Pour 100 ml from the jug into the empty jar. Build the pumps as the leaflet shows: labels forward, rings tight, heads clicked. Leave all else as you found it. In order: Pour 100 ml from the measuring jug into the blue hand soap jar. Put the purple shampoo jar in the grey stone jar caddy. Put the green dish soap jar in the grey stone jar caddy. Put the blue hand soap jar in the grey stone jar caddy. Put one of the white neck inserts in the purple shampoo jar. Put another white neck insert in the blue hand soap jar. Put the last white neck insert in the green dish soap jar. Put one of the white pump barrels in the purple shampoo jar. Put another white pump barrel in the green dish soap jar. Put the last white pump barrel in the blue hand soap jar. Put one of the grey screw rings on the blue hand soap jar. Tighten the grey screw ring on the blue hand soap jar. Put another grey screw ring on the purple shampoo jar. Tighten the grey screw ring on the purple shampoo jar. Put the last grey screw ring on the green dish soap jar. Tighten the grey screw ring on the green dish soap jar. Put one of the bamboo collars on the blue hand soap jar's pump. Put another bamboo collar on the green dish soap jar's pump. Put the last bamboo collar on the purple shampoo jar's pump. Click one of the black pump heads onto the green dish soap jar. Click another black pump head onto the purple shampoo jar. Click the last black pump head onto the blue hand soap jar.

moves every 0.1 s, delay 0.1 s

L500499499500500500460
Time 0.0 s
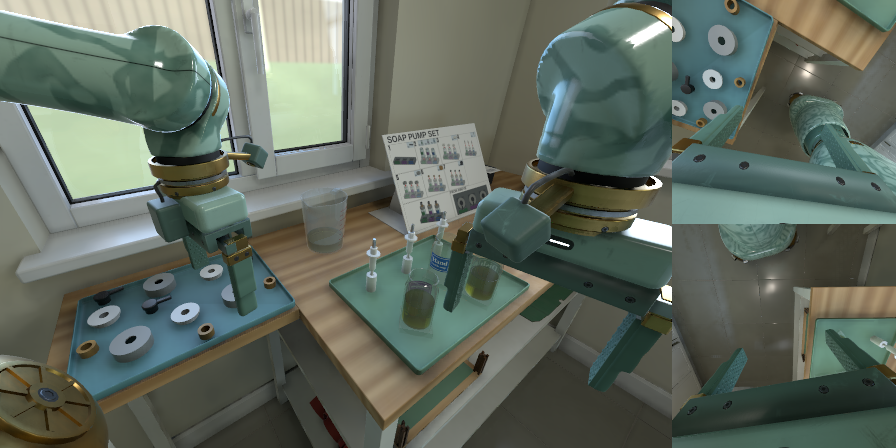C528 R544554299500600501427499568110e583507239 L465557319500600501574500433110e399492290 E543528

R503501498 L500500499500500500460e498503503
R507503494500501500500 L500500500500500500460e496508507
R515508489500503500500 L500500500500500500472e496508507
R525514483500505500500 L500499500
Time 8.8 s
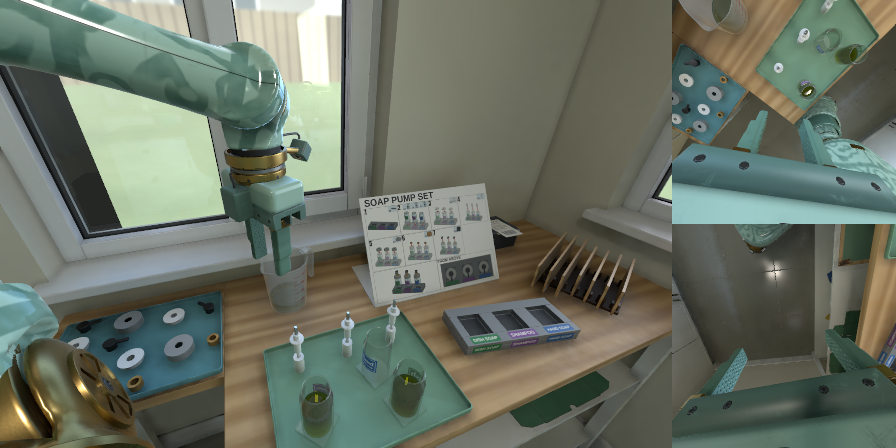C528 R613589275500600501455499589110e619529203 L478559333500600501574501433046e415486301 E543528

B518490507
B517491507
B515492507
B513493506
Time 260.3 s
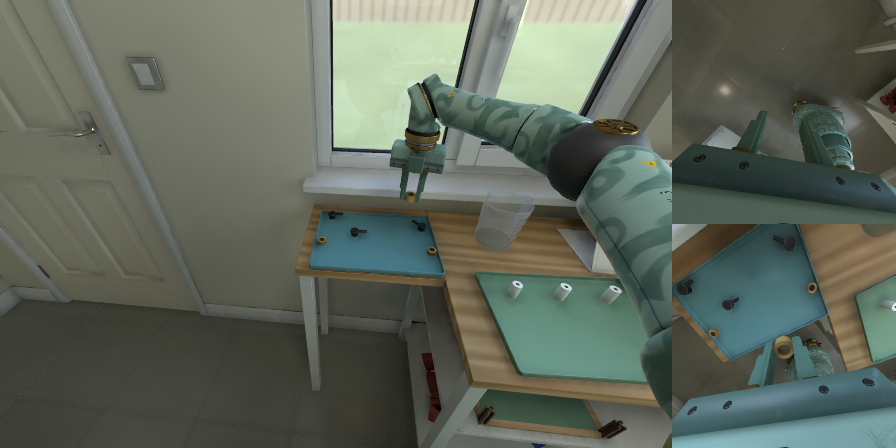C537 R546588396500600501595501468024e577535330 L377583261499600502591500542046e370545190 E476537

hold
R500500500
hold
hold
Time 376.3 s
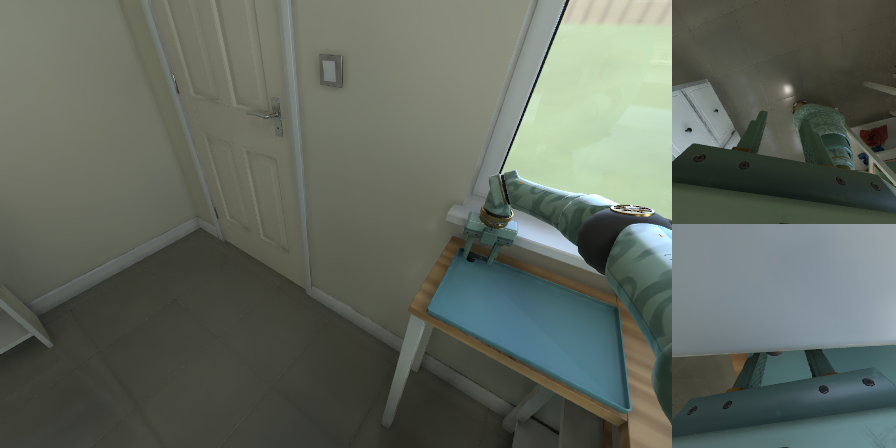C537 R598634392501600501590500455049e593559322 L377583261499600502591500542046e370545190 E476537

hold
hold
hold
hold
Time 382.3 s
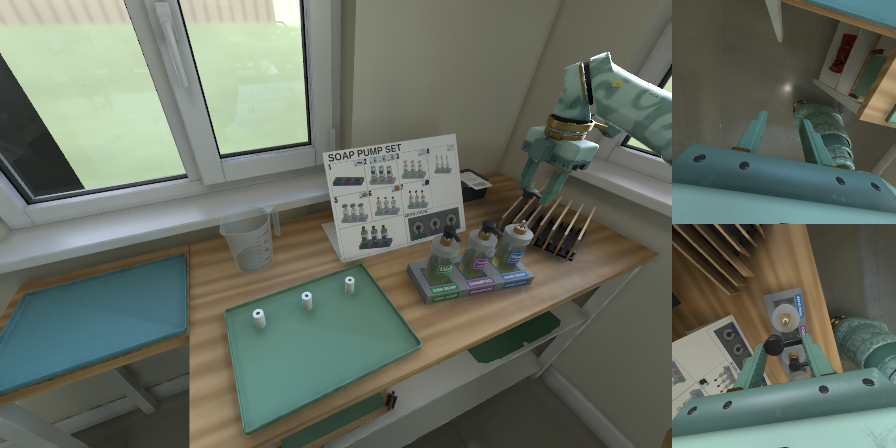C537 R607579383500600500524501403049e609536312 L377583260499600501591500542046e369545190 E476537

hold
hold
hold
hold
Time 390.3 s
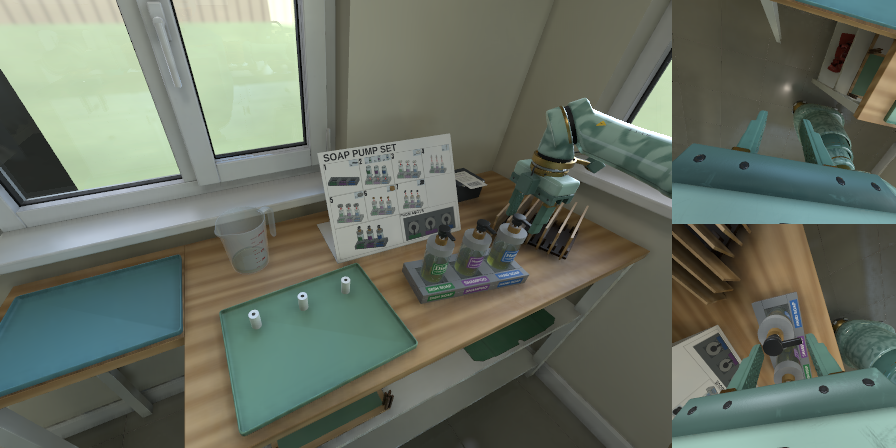C537 R606595381501600501523501403059e614542309 L377583261499600502591500542046e370545190 E476537

hold
hold
R500494500500500500520
R500488500
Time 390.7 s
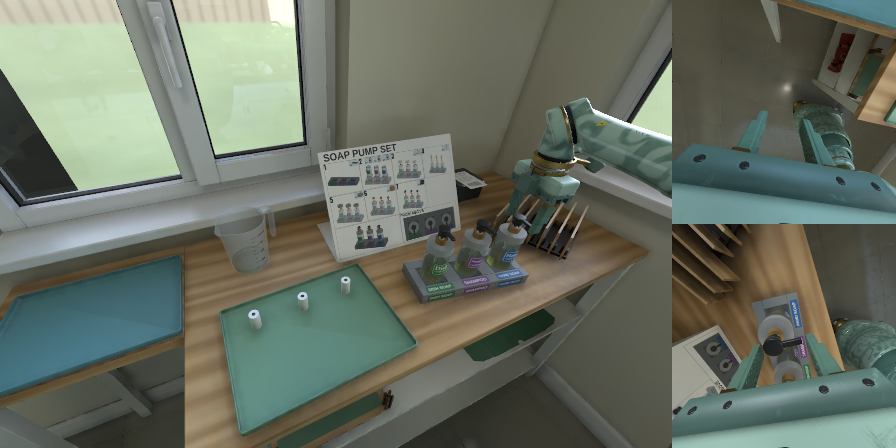C537 R606595381501600501523501403059e614542309 L377583261499600502591500542046e370545190 E476537

R500478499
R500470497
R497467493
R495469487
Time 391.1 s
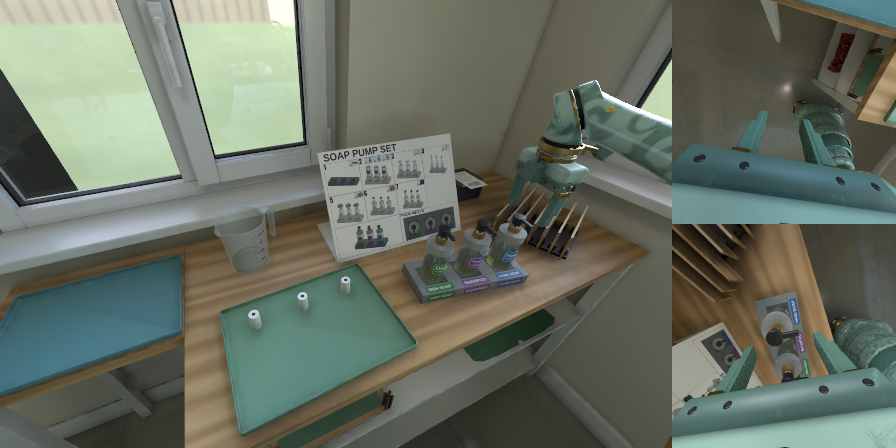C537 R606588380501600501523501403079e614539309 L377583261499600502591500542046e370545190 E476537

R492475479
R490480473
R489483470
R489485470
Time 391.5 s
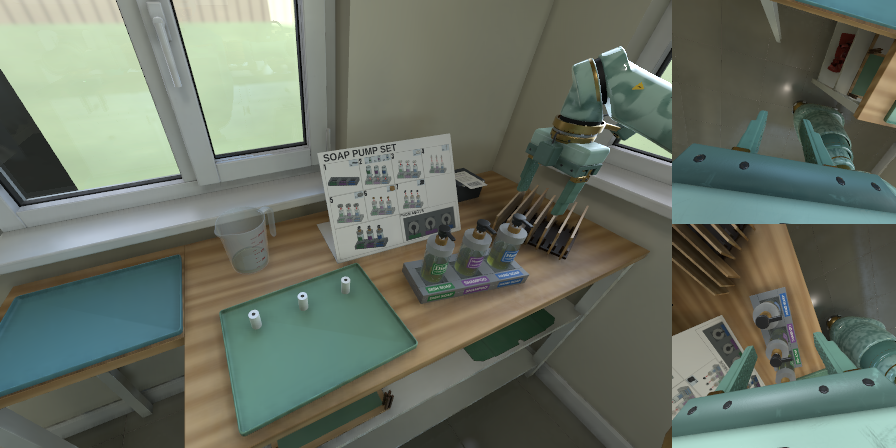C537 R603575372501600501523501403079e618538303 L377583261499600502591500542046e370545190 E476537

R491489477
R494493486
hold
R499499498
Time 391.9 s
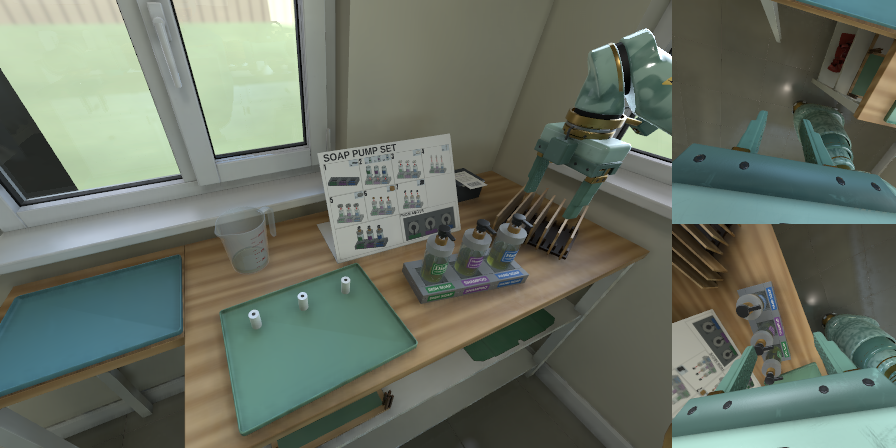C537 R599570363501600501522501403079e622539298 L377583261499600502591500542046e370545190 E476537

hold
hold
hold
hold
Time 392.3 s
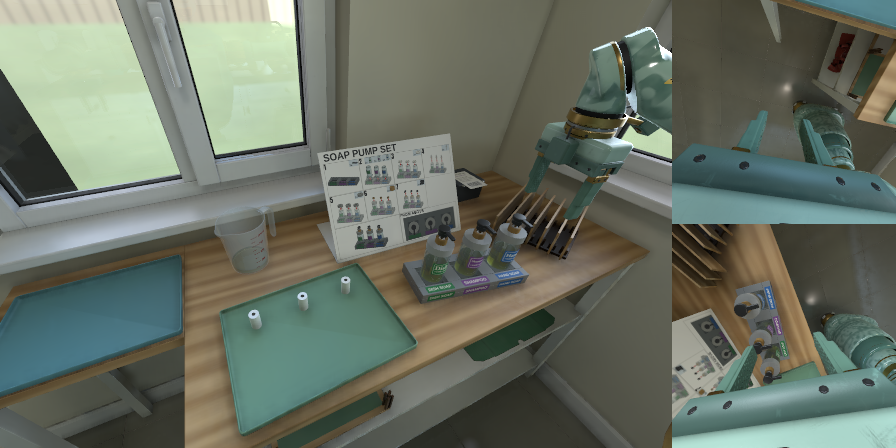C537 R599570362501600501523501403079e622539298 L377583261499600502591500542046e370545190 E476537

hold
hold
hold
hold
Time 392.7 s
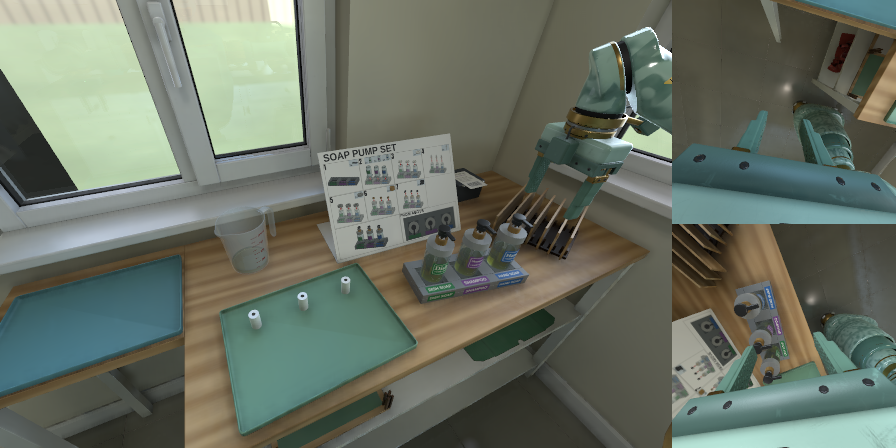C537 R599570362501600501523501403079e622539298 L377583261499600502591500542046e370545190 E476537

hold
hold
hold
hold
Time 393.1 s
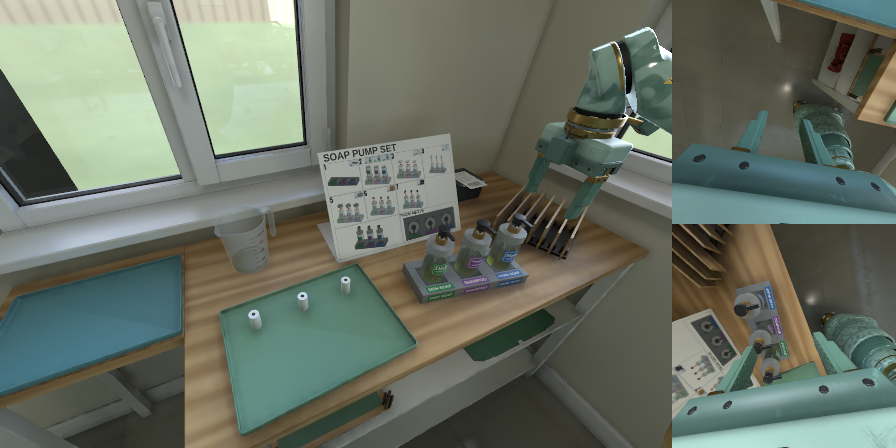C537 R599570362501600501523501403079e622539298 L377583261499600502591500542046e370545190 E476537

hold
hold
hold
hold
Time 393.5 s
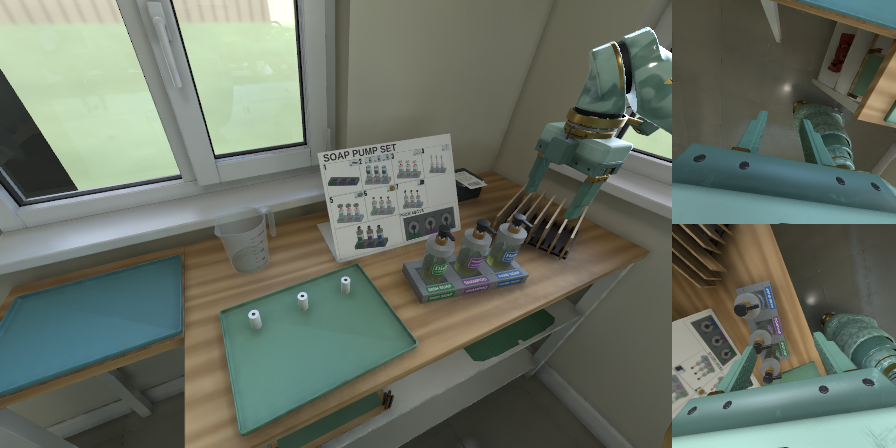C537 R599570362501600501523501403079e622539298 L377583261499600502591500542046e370545190 E476537

hold
hold
hold
hold
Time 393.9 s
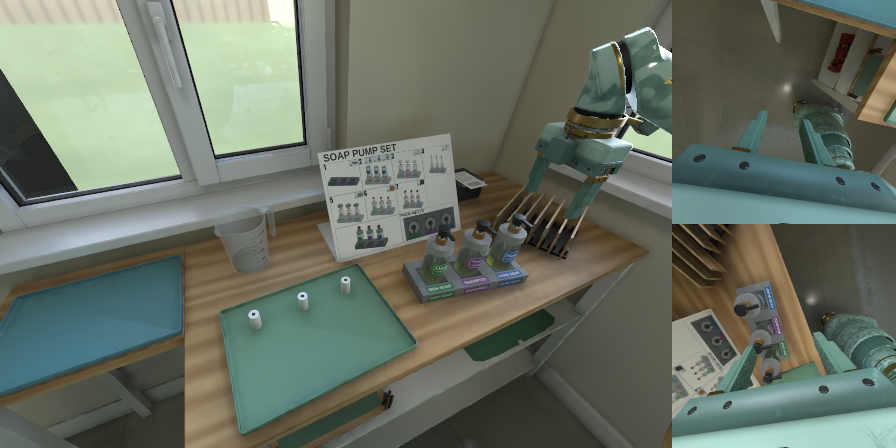C537 R599570362501600501523501403079e622539298 L377583261499600502591500542046e370545190 E476537

hold
hold
hold
hold
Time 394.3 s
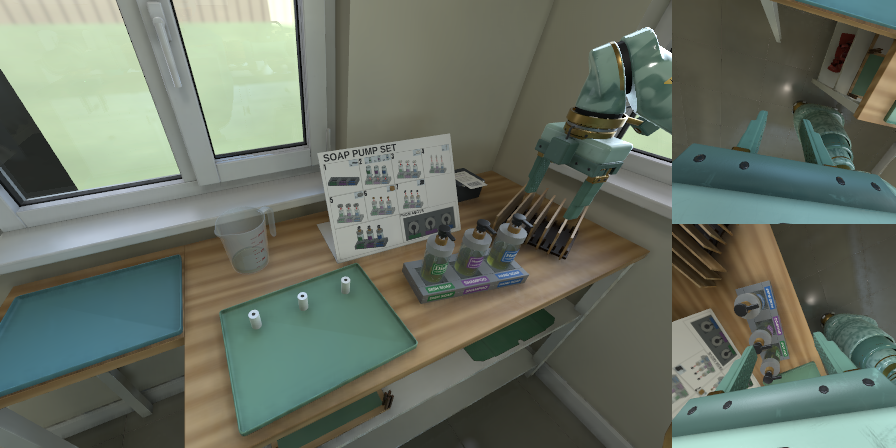C537 R599570362501600501523501403079e622539298 L377583261499600502591500542046e370545190 E476537

hold
hold
hold
hold
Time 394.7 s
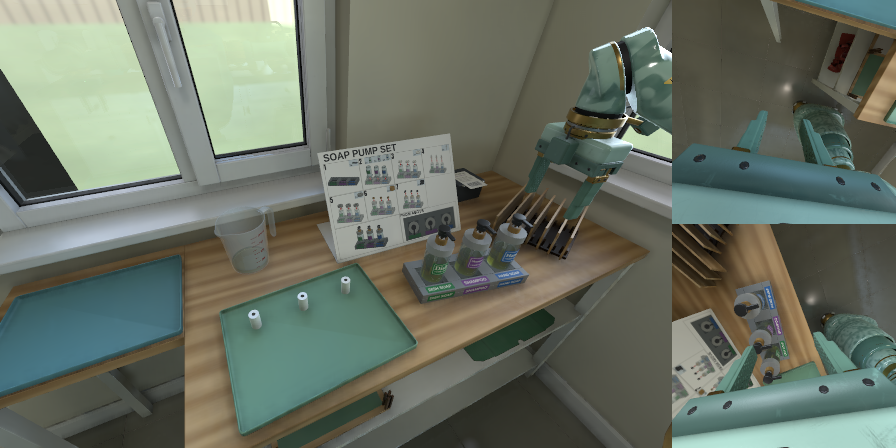C537 R599570362501600501523501403079e622539298 L377583261499600502591500542046e370545190 E476537

hold
hold
hold
hold
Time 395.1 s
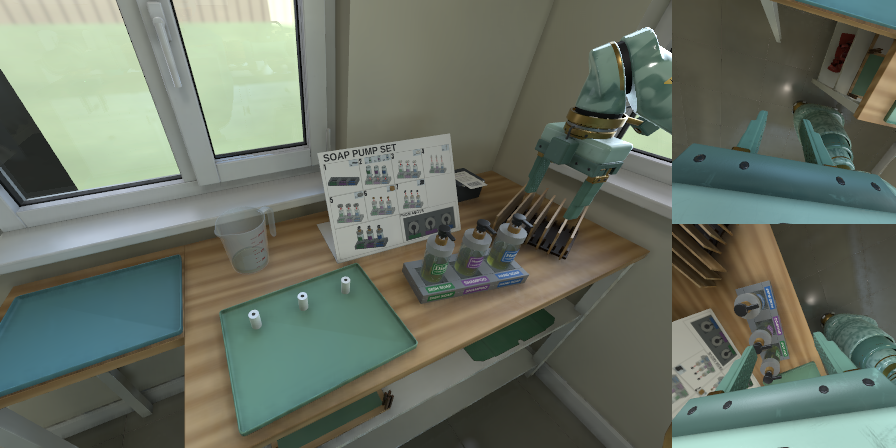C537 R599570362501600501523501403079e622539298 L377583261499600502591500542046e370545190 E476537

hold
hold
hold
hold
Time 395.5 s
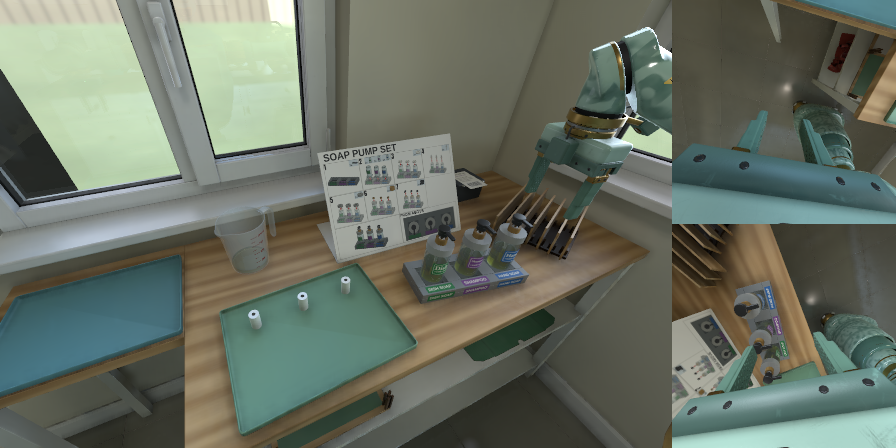C537 R599570362501600501523501403079e622539298 L377583261499600502591500542046e370545190 E476537

hold
hold
hold
hold
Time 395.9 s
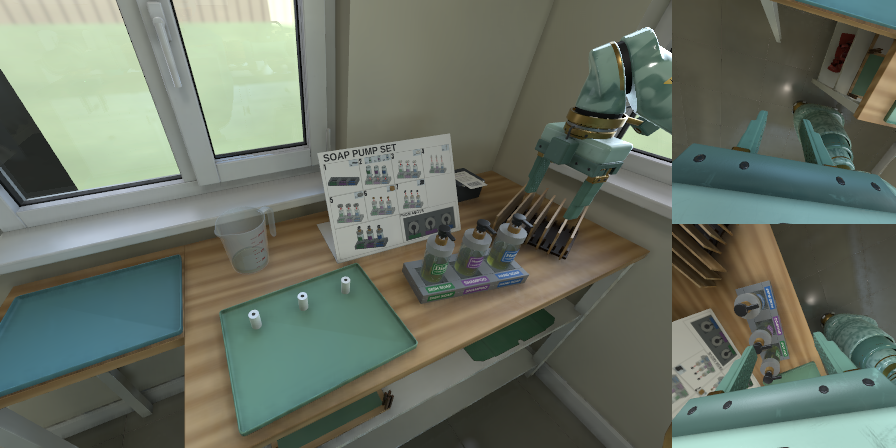C537 R599570362501600501523501403079e622539298 L377583261499600502591500542046e370545190 E476537

hold
hold
hold
hold
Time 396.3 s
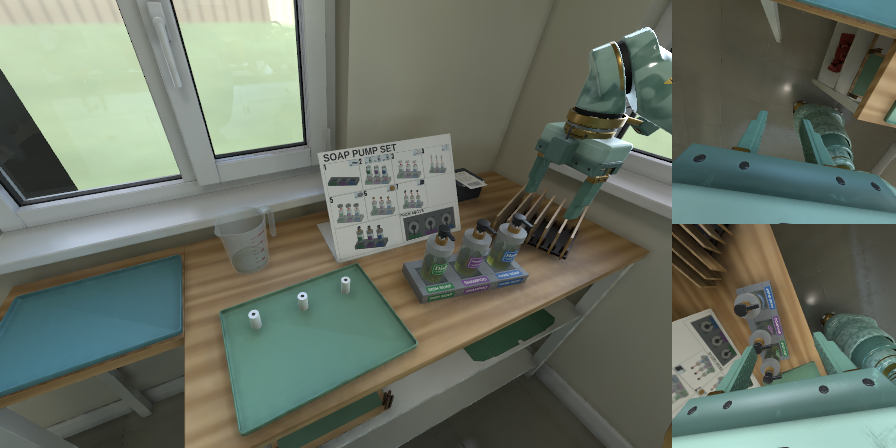C537 R599570362501600501523501403079e622539298 L377583261499600502591500542046e370545190 E476537

hold
hold
hold
hold
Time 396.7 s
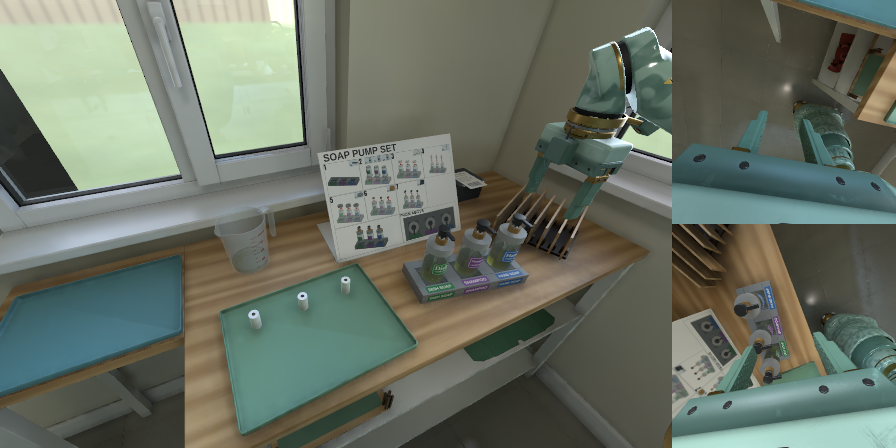C537 R599570362501600501523501403079e622539298 L377583261499600502591500542046e370545190 E476537

hold
hold
hold
hold
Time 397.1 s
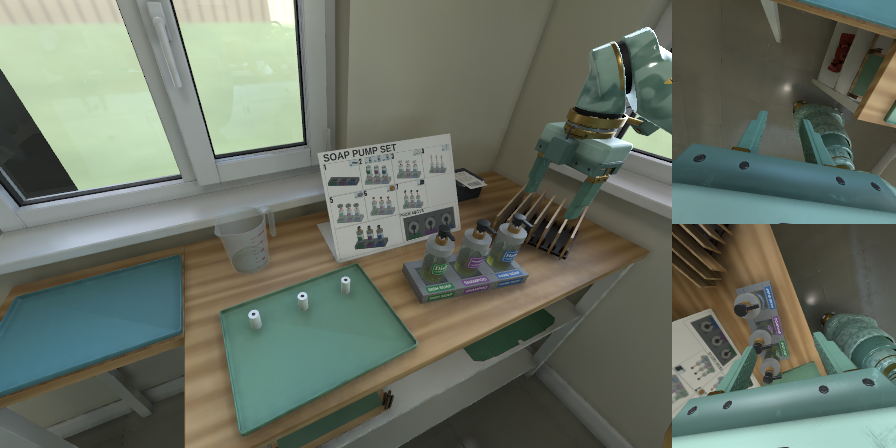C537 R599570362501600501523501403079e622539298 L377583261499600502591500542046e370545190 E476537

hold
hold
hold
hold
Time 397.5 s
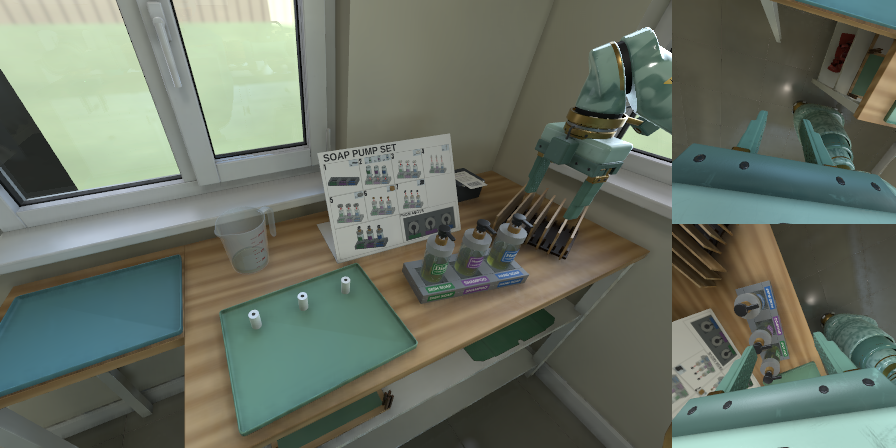C537 R599570362501600501523501403079e622539298 L377583261499600502591500542046e370545190 E476537

hold
hold
hold
hold
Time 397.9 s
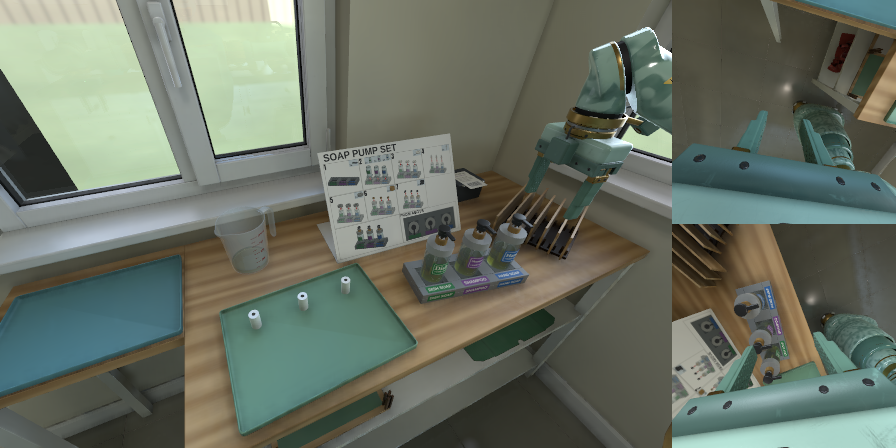C537 R599570362501600501523501403079e622539298 L377583261499600502591500542046e370545190 E476537

hold
hold
hold
hold
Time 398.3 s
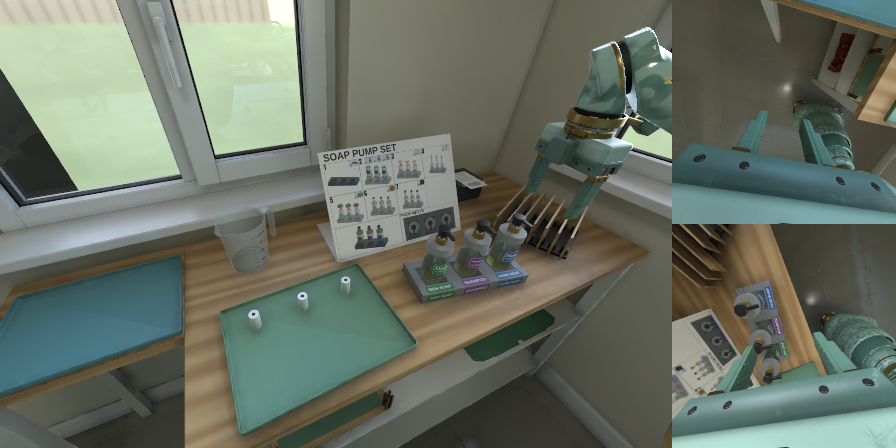C537 R599570362501600501523501403079e622539298 L377583261499600502591500542046e370545190 E476537

hold
hold
hold
hold
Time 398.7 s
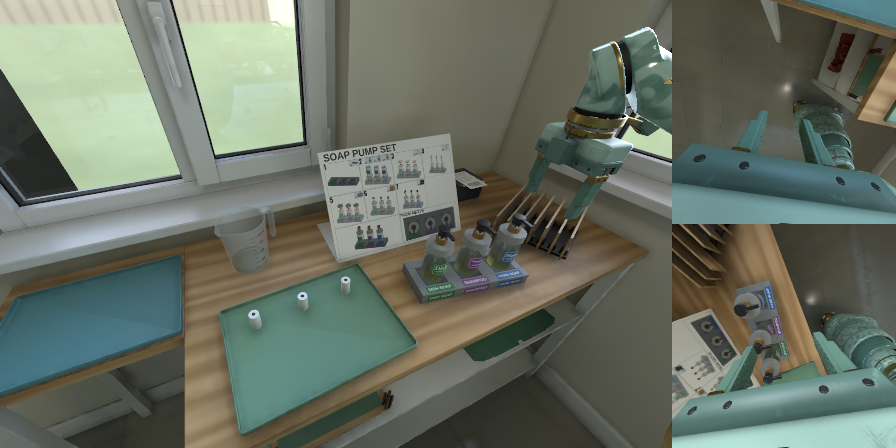C537 R599570362501600501523501403079e622539298 L377583261499600502591500542046e370545190 E476537

hold
hold
hold
hold
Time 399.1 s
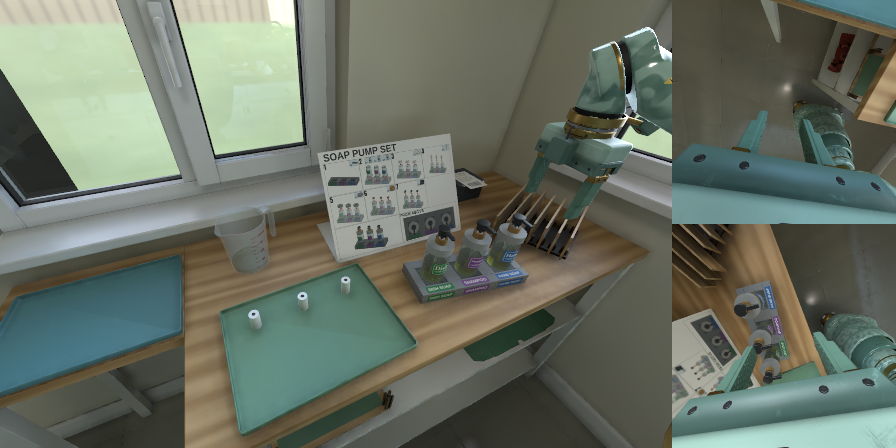C537 R599570362501600501523501403079e622539298 L377583261499600502591500542046e370545190 E476537

hold
hold
hold
hold
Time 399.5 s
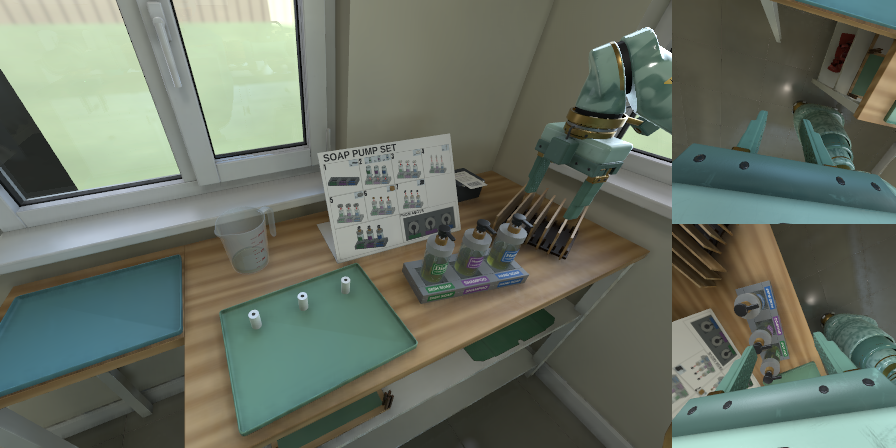C537 R599570362501600501523501403079e622539298 L377583261499600502591500542046e370545190 E476537

hold
hold
hold
hold
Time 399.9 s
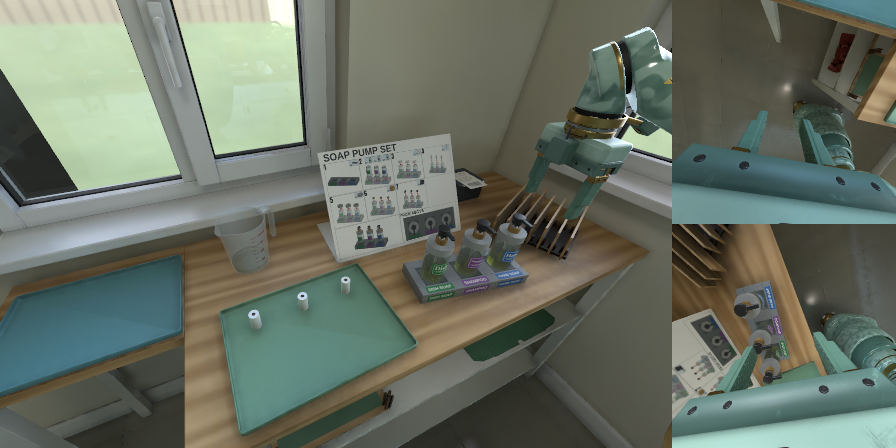C537 R599570362501600501523501403079e622539298 L377583261499600502591500542046e370545190 E476537

hold
hold
hold
hold
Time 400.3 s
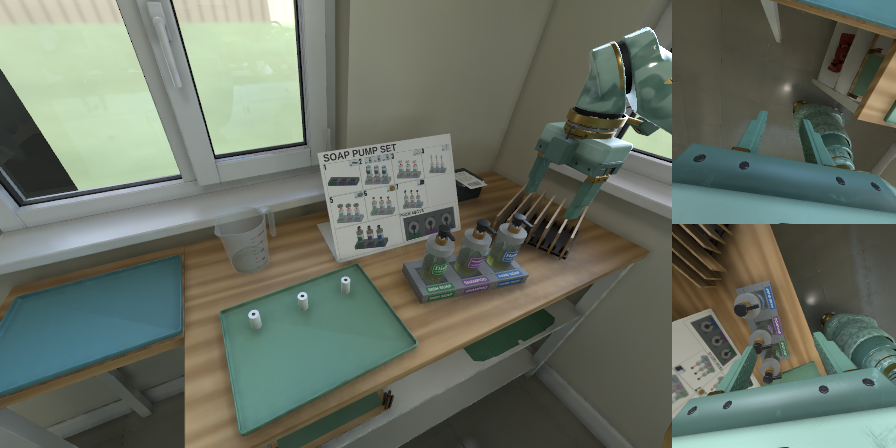C537 R599570362501600501523501403079e622539298 L377583261499600502591500542046e370545190 E476537

hold
hold
hold
hold
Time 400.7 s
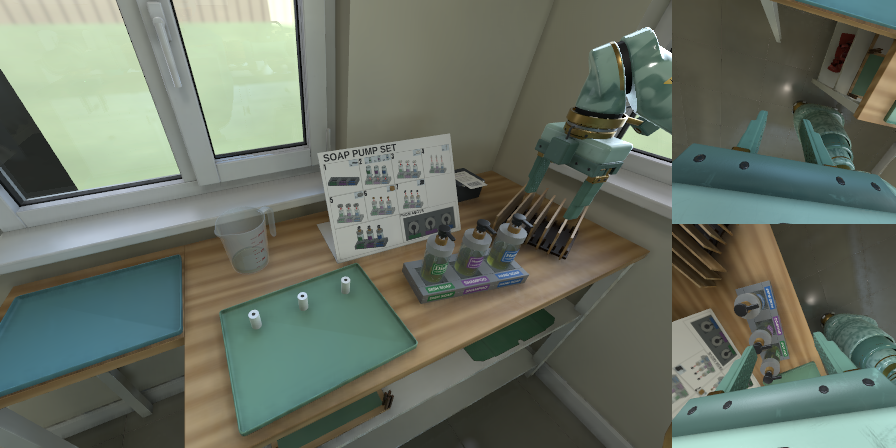C537 R599570362501600501523501403079e622539298 L377583261499600502591500542046e370545190 E476537

hold
hold
hold
hold
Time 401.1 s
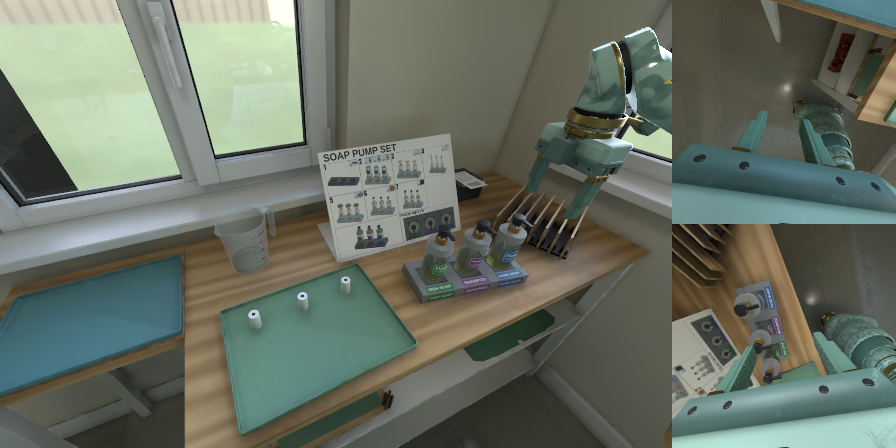C537 R599570362501600501523501403079e622539298 L377583261499600502591500542046e370545190 E476537

hold
hold
hold
hold
